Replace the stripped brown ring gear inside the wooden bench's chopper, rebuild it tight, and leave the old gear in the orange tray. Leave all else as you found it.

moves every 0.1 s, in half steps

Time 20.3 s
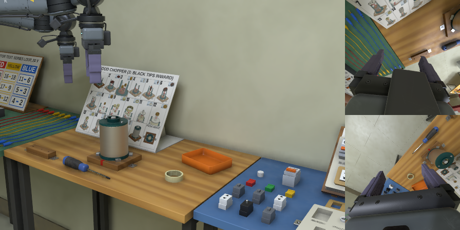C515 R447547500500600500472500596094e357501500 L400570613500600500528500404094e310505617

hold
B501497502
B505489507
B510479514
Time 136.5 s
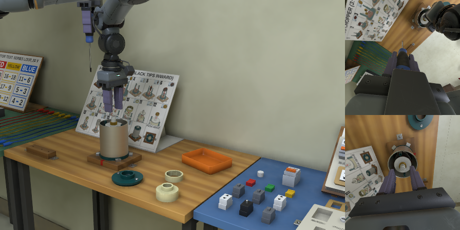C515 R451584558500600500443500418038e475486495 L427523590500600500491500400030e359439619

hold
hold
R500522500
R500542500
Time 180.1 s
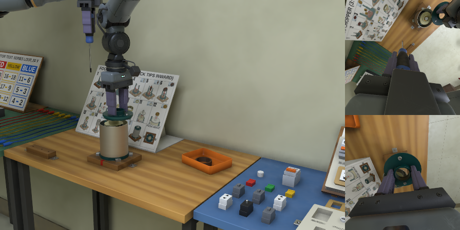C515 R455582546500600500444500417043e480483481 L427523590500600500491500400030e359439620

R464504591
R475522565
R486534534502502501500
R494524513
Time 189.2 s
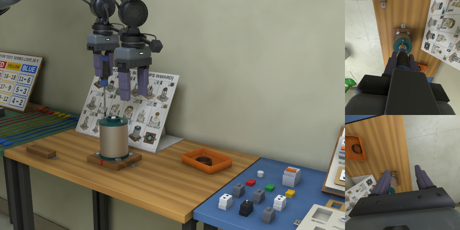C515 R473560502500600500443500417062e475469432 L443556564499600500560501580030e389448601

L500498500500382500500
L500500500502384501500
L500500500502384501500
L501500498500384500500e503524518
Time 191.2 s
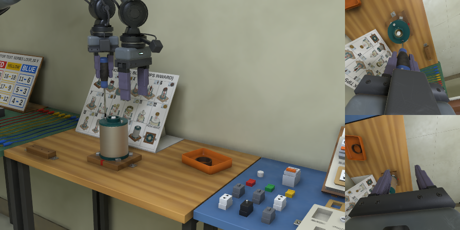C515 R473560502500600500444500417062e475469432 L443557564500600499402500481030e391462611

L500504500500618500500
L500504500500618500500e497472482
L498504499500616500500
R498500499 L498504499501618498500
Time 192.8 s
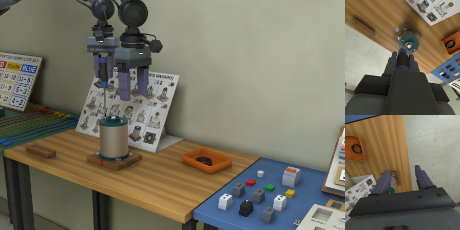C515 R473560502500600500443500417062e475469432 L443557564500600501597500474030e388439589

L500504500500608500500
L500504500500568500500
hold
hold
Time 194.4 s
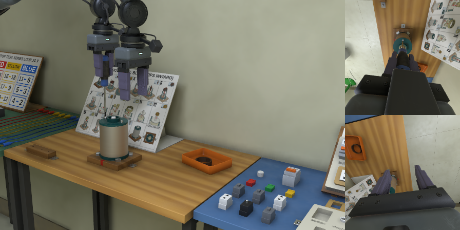C515 R473560502500600500443500417062e475469432 L443556564499600500560501580030e389448601

L500500500502384501500e504524519
L501500498502384501500
L501500498500384500500
L500500500500384500500e502526523
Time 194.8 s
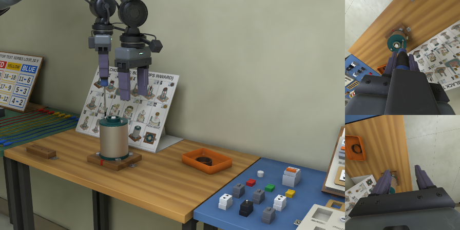C515 R473560502500600500444500417062e475469432 L443556564499600499476500597030e390454606

L500500500500382500500
L500500500500382500500e503520514
L500500500500384500500e501514510
L500500500500384500500
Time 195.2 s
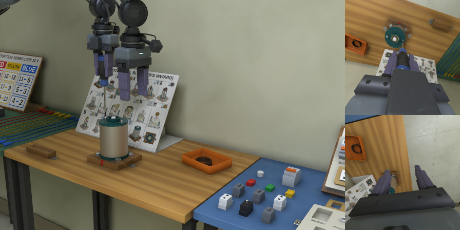C515 R473560502500600500443500417062e475469432 L443556564500600499409501541030e391459610

L500500500500384500500
L500500500500384500500e504520509
L500500500499384502500e502506501
L502500501500382500500e499490494
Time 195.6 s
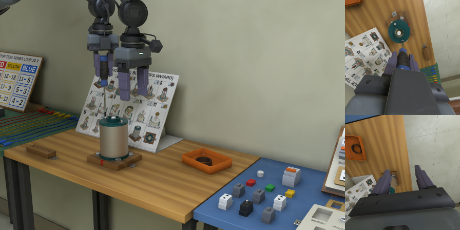C515 R473560502500600500443500417062e475469432 L443556564501600499411500455030e391463612

L502500501500386500500
L500506500500408500500e504516505
L500514500500440500500
L500510500500512500500e503512502
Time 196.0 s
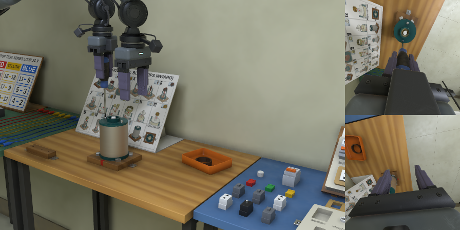C515 R473560502500600500444500417062e475469432 L443558564501600500448500415030e392465612

L500504500500582500500e498494499
L500504500500612500500
L498504499500618500500
L498504499501618498500e497474486
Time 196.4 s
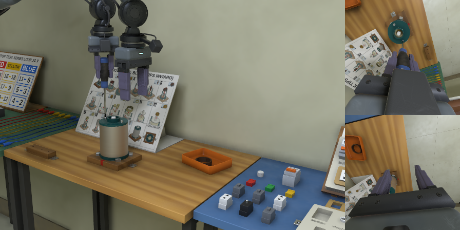C515 R473560502500600500444500417062e475469432 L443558564500600499402500481030e391462611

L498504499501618498500
L500504500500618500500e497472482
L500504500500618500500
L498504499500618500500
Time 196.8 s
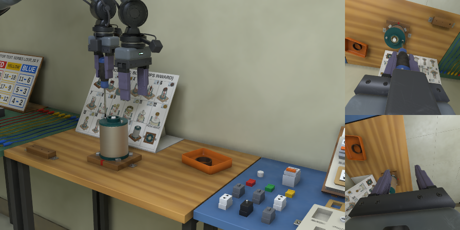C515 R473560502500600500443500417062e475469432 L443558564499600499424500565030e391456607

L498504499501618498500e498470477
L498504499498618499500
L498504499500618500500e496470473
L498504499500618500500
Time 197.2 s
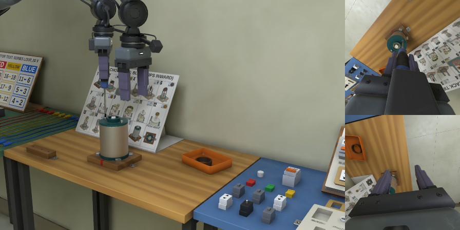C515 R473560502500600500443500417062e475469432 L443558564499600500503500600030e390450602

L498504499500618500500
L498504499500618500500e496470469
L498504499500618500500
L500504500500618500500
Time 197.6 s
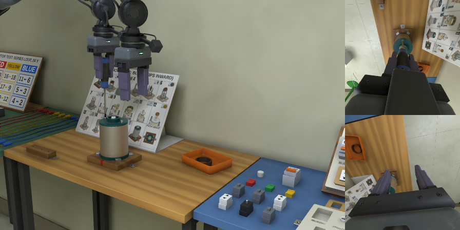C515 R473560502500600500444500417062e475469432 L443558564499600501580501560030e389443595

L498504499500618500500e497474465
L498504499498616499500
L498504499500616500500e497486479
L500504500500618500500e500496493
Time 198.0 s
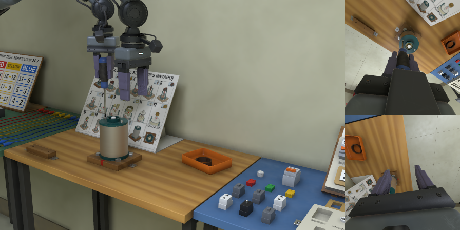C515 R473560502500600500443500418062e475469432 L443558564500600501597501475030e388439589

L500504500500610500500
L500504500500568500500
L498504499501524498500
hold
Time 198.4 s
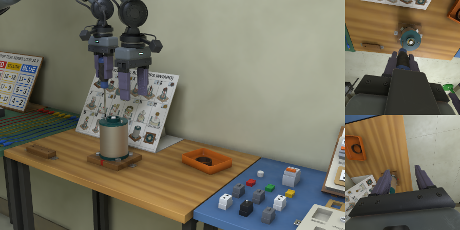C515 R473560502500600500443500417062e475469432 L443558564500600501578500438030e388438587

L500504500500500500500
hold
hold
L498496499500476500500e499506516
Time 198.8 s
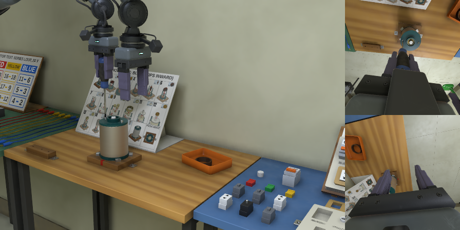C515 R473560502500600500444500417062e475469432 L443558564500600501580501439030e388438587

L498490499500448500500e498518537
L500490500500420500500e501524543
L502496501500396500500e505526537
L500500500500386500500
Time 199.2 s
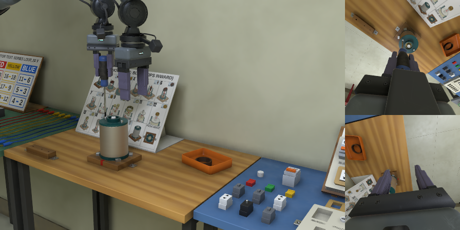C515 R473560502500600500443500417062e475469432 L443556564499600501600501502030e388442595

L500500500500384500500
L500500500500382500500
L500500500500382500500e504526524
L500500500500384500500
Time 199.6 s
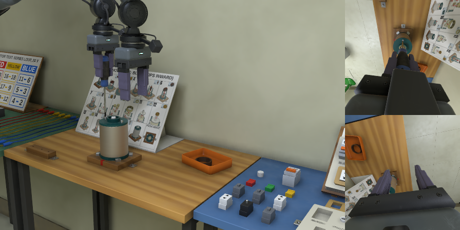C515 R473560502500600500443500417062e475469432 L443556564499600500560501580030e389449602

L500498500502384501500
L500500500502384501500
L500500500500384500500e503526521
L501500498500384500500
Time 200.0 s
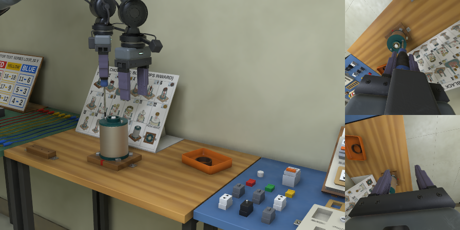C515 R473560502500600500444500417062e475469432 L443556564499600500475500597030e390455607

L501500498500384500500
L500500500500384500500e501518513
L500500500500384500500
L500500500500384500500e502518511
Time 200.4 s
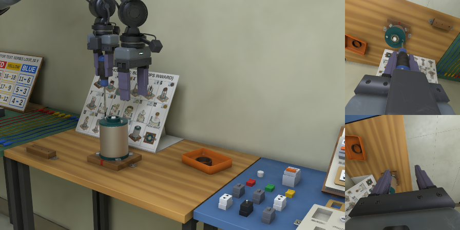C515 R473560502500600500443500417062e475469432 L443556564500600499409500542030e391460610

L500500500500382500500
L500498500500382500500e502516508
L500500500500384500500e502506501
L500500500500384500500e500494496
